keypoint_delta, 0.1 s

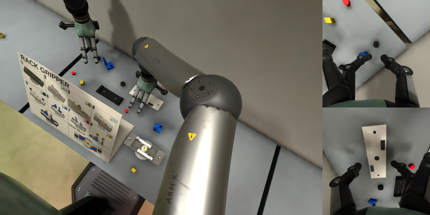R 10 679 337, 0 100 0, -52 0 -85, 71, tips 0 -45 145, 23 103 129, 0 43 147, -23 103 129. L -258 626 552, 0 100 1, -9 -1 100, 20, tips 0 20 145, 23 -102 129, 0 -18 147, -23 -102 129. Base. Camera 1582, 11 93 36, 99 -11 0

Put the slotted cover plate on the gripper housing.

R499506499497501496503501505t500503500i500500500m500497500r500500500 L500500500500500495499500504t500500500i500499500m500500500r500500500 B500500500
